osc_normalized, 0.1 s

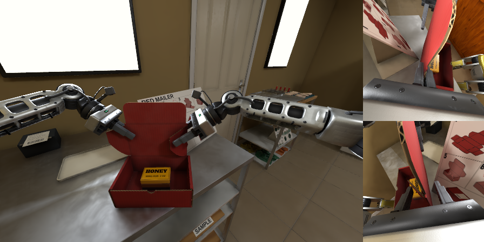R 486 3 1027, 0 82 -58, 100 -1 -2, 55. L 497 163 1032, -3 -77 -64, -100 1 3, 3. Base. Camera 132 -2 1258, 90 -2 -43, -3 -100 0

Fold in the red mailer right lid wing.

[0.003, 0.002, 0.001, 0.000, 0.000, 0.000, 0.00, 0.000, 0.000, 0.000, 0.000, 0.000, 0.000, 1.00, 0.000, 0.000, 0.000]
